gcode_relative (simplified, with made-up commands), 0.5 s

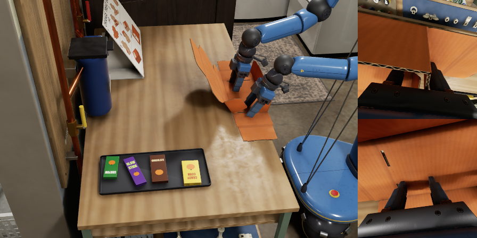R 575 -64 797, 20 0 -98, 0 100 0, 51. L 558 110 803, 47 -1 -88, 1 100 0, 52. Base. Camera 992 1334 1822, -10 -76 -65, -99 12 1

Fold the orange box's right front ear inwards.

T1 G91 G1 X0.5 Y0.2 Z2.6 A0.0 B0.0 C0.0 S51.5
T2 G91 G1 X2.5 Y-0.4 Z-7.9
